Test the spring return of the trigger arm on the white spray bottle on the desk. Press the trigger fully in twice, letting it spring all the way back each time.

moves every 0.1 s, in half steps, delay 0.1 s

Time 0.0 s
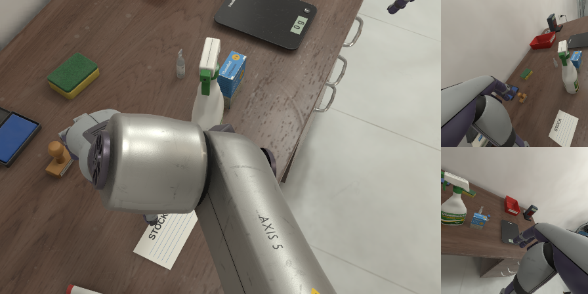C558 R591641397500600500442500581106t516488636i528615637m506616638r482616634 L476639324500600501559501419105t517512636i528385637m505384638r482384634

hold
L508498512498502506500
L521496529496506512500
L538494551497510522500
L550492564497512530500
L559490572499514534500
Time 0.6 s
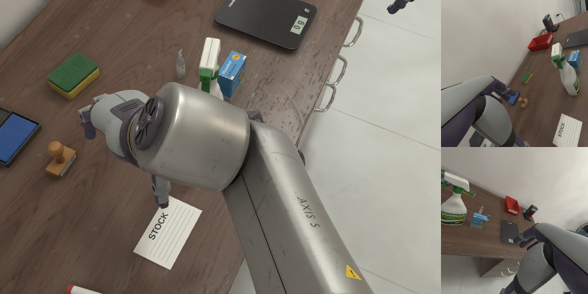C558 R591641397500600500442500581106t516488636i528615637m506616638r482616634 L481638331488599499554506416105t517512636i528385637m506384638r482384634

L559492572499514534500
L559494570501514534500
L559496568505516536500
L556496564507516536500
L556500564507518536500
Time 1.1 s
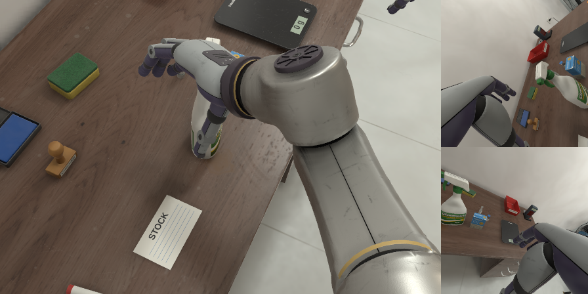C558 R591641397500600500442500581106t516488636i528615637m506616638r482616634 L495636351457590503539521410105t517512636i528385637m505384638r482384634

L556504562509518536500
L552510558511518534500
L552520556511520532500
L552528554509520532500
L546536552511522532500
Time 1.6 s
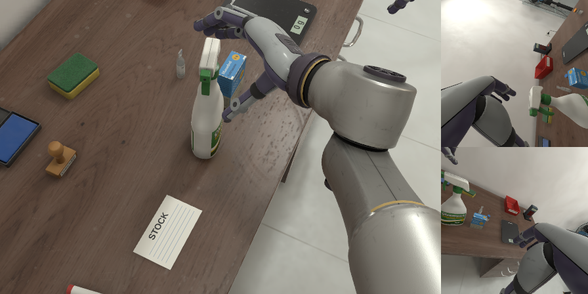C558 R591641397500600500442500581106t516488636i528615637m506616638r482616634 L509638368432571518514537408105t517512636i528385637m505384638r482384634

L544546550511524532500
L536546541511520526500
L527538529509516518500
L515522517506510510500
hold
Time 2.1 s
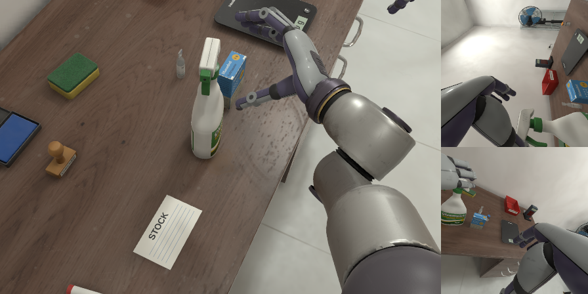C558 R591641397500600500442500581106t516488636i528615637m505616638r482616634 L518648379423552536489545411105t517512636i528385637m505384638r482384634

L500502502
hold
hold
L484508505
L460524513
L445534520
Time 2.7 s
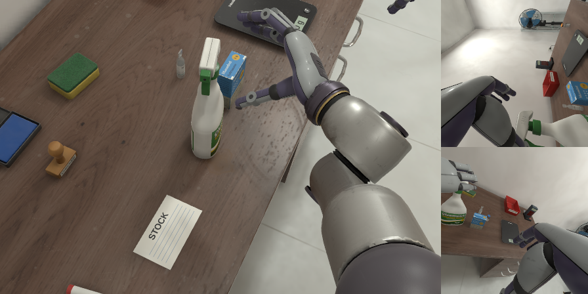C558 R592641397500600500442500581106t516488636i528615637m506616638r482616634 L517649380422551537488546412105t517512636i528385637m506384638r482384634

L441538522498502500500
L451532520
L465524517
L478514511
hold
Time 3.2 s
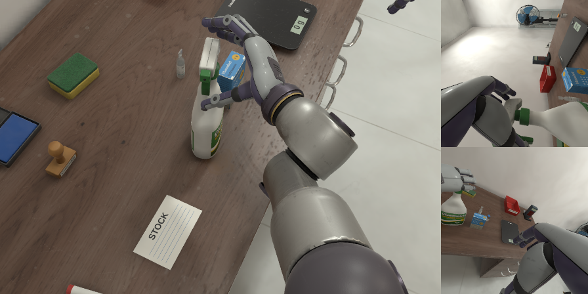C558 R591641397500600500442500581106t516488636i528615637m505616638r482616634 L504657385423551537487545411105t517512636i528385637m506384638r482384634

hold
hold
hold
L500500502t500497501i500503501m500503500r500503500
Lt500492501i499509501m500509500r501509500
L500500502t500488501i499511501m500512500r501512500
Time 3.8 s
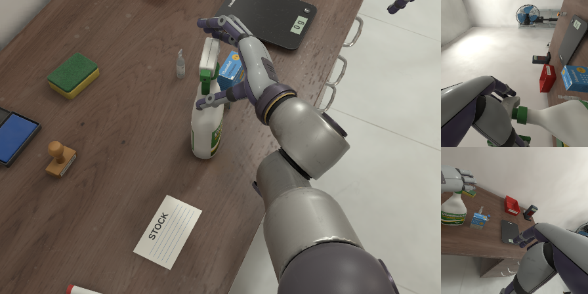C558 R591641397500600500442500581106t516488636i528615637m505616638r482616634 L503658386423552537487545411105t517511636i528387638m505386638r483386634

L502500502t500488500i499511500m500512500r501512500
L502500504t500490500i499509500m500512500r501512500
Lt500499500i500498500m500501500r500504500
L500500502t501482502i500505501m500503500
L500500502t502464500i499514501m500508500
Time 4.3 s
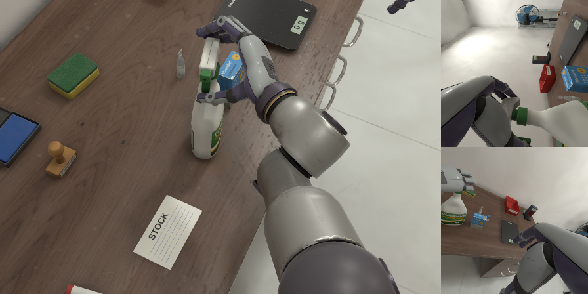C558 R591641397500600500442500581106t516488636i528615637m505616638r482616634 L503658387423551537487545411089t516502636i527397639m505397638r484401634

L500500504t503453495i498524500m500514499
Lt501460495i498523500m500515499
Lt499464493i498525498m500518498r500504500
Lt499464492
hold
Lt499462492i499521498m500515497
Lt498471495i499516499m500511498
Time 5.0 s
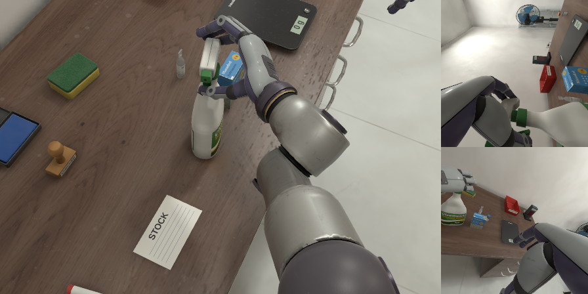C558 R591641397500600500442500581106t516488636i528615637m506616638r482616634 L503658387423551537487545412070t519490638i526405639m506402638r484404634

Lt499490500i500505500m500503500
L500498496t500500501i500499500m500499500r500499500
Lt500501500i500499500m500499500r500498500
L500500496t501499500i500499500m500499500r500497500
L500500496t502497500i500500501m500499500r500497500
L500500496502500500500t502500501i500496501m500496500r499492500
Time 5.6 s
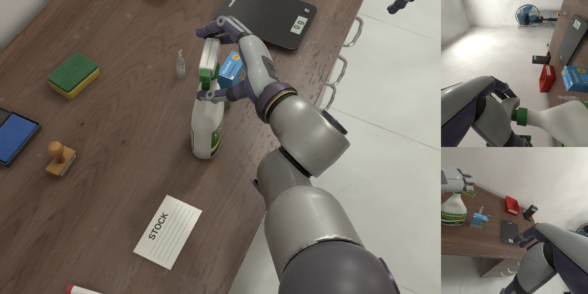C558 R591641397500600500442500581106t516488636i528615637m506616638r482616634 L503658386423552537487544411083t517499637i527400638m506398638r484402634

Lt502507501i501493501m500491500r499488500
Lt502508500i501490499m500491500
L498500500t500507499i501491498m500495500
Lt499502500i500496499m500500499r500498500
Lt499499500i500502500m500502500r500503500
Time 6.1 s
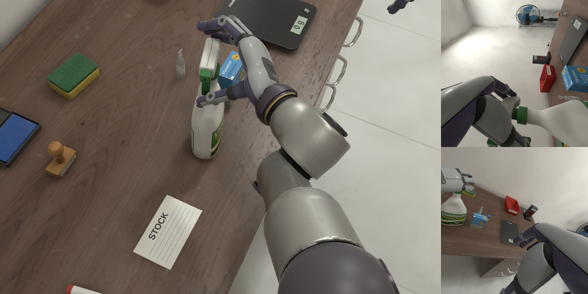C558 R591641397500600500442500581106t516488636i528615637m505616638r482616634 L503658386423551537487545412104t518508637i528388638m505388638r483390634

Lt499493500i499509500m500507500r501508500
Lt499491500i499512500m500512500r501511500
L500500502t500490500i499511500m500512500r501511500
L500500504t500497500m500506500r501511500
Lt501485502i500506501m500503500r500501500
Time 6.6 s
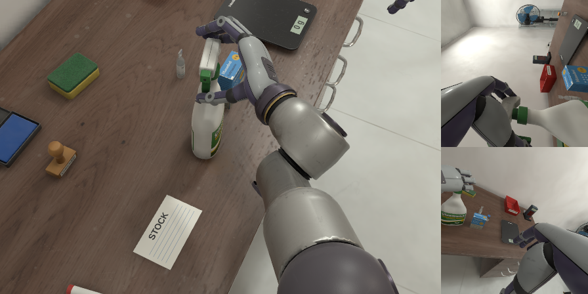C558 R591641397500600500442500581106t516488636i528615637m505616638r482616634 L502658386423551537487545412088t516502637i527398638m506397638r484401634

L502502502t502467500i499514501m500507500r500497500
L502502502t503452496i498522500m500512499
L500500504t501459495i498522500m500513499
Lt499465493i498526498m500517498r500503500
L500498502
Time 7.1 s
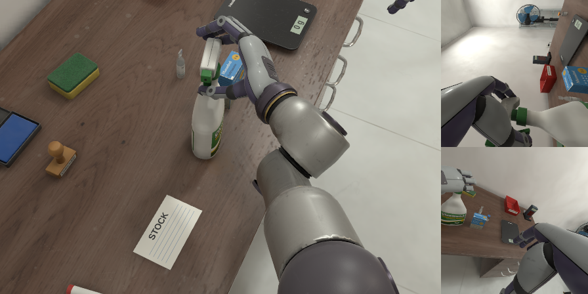C558 R591641397500600500442500581106t516488636i528615637m505616638r482616634 L503658387423551537487545412071t519489639i527403639m506400638r484401634

Lt498464493i498524498r500503500
Lt498462493i499522498m500514498
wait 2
Lt499480498i500511500m500507499
L500500498t501500500i500499500m500500501
L500500496t500501500m500499500r500499500
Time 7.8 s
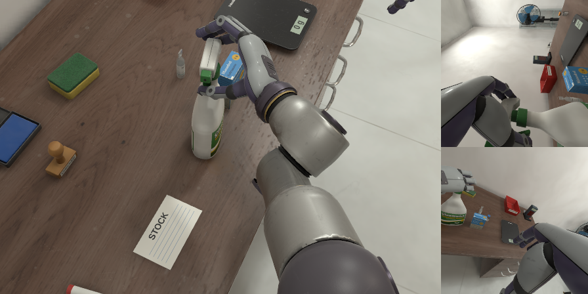C558 R591641397500600500442500581106t516488636i528615637m505616638r482616634 L503658387423551538487546412071t519492638i526405638m505402638r484405634

L500500496t500501500i500499500m500498500r500498500
L500500498i500500501m500499499r500497500
L500500498t502496501i500500501m500499499r500496500
L500500498t502504501i501492500m500492500r499488500
L500500498t502512499i501489500m500486500r499488500
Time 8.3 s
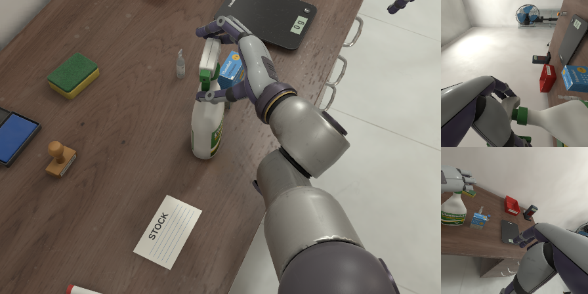C558 R591641397500600500442500581106t516488636i528615637m505616638r482616634 L503658386423551537487545411086t516501637i527398639m505397638r484401634

L506496496t502513497i501488498m500485499r499486500
L516490491t500508498i501491498m500493500
L533478483t499502499i500497499m500499500
L549466474m500502500
L563456468
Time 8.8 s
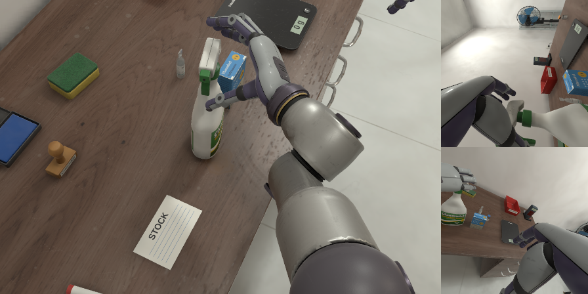C558 R591641397500600500442500581106t516488636i528615637m506616638r482616634 L508654383423551537487545412105t517513635i528385637m505383638r482384634

L569454465m500501500
L563458468
L549468476
L526482487
L508494496
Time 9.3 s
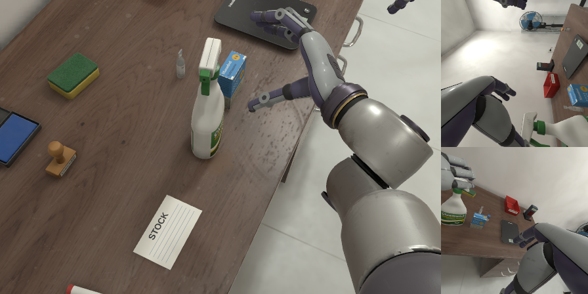C558 R591641397500600500442500581106t516488636i528615637m506616638r482616634 L524644376423551538487545412105t517513635i528385637m506384638r482384634

hold
hold
hold
hold
hold
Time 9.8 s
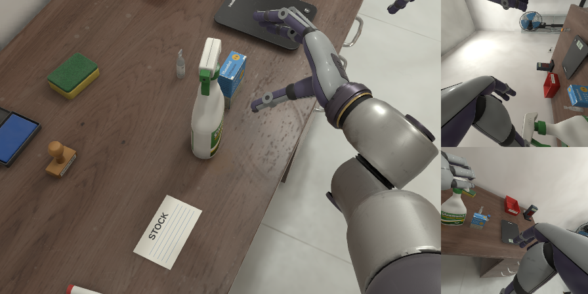C558 R591641397500600500442500581106t516488636i528615637m505616638r482616634 L524644376423551537487545412105t517513635i528385637m506384638r482384634

hold
hold
hold
hold
hold
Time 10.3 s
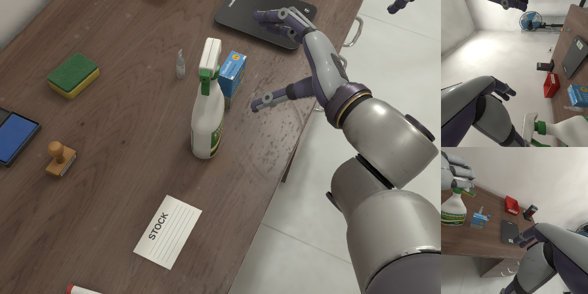C558 R591641397500600500442500581106t516488636i528615637m505616638r482616634 L524644376423551537487545412105t517513635i528385637m505384638r482384634

done
